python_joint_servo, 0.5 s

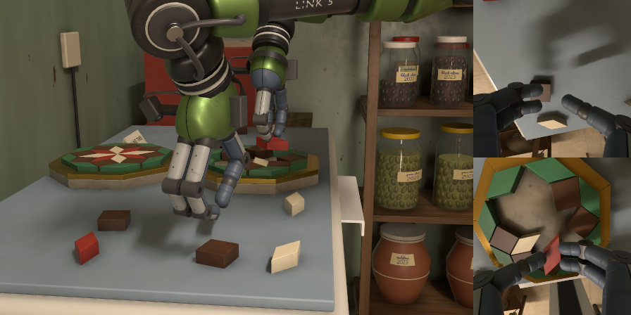R joints -21 2 88 36 -72 112, 458 -14 70, 1 -1 -100, -13 -99 1, 15, tips 0 -15 129, 12 16 130, -12 16 130. L joints 21 14 70 31 -111 52, 490 323 59, 0 -1 -100, -36 -93 1, 23, tips 0 20 129, 12 -19 131, -12 -19 131. Torso joints 816. Base. Camera 373 928 273, 14 -96 -24, -99 -14 -2
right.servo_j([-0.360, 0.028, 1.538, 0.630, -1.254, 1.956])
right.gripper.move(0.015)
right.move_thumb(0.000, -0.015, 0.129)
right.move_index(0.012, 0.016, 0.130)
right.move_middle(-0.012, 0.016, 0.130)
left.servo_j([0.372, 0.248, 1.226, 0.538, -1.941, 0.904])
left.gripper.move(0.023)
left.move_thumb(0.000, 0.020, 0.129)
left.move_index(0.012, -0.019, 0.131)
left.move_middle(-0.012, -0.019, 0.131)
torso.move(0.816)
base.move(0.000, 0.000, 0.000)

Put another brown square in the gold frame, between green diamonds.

right.servo_j([-0.396, 0.069, 1.467, 0.669, -1.288, 1.853])
right.gripper.move(0.000)
right.move_thumb(0.000, -0.011, 0.126)
right.move_index(0.012, 0.013, 0.129)
right.move_middle(-0.012, 0.013, 0.128)
left.servo_j([0.434, 0.263, 1.164, 0.523, -1.904, 0.865])
left.gripper.move(0.022)
left.move_index(0.012, -0.020, 0.131)
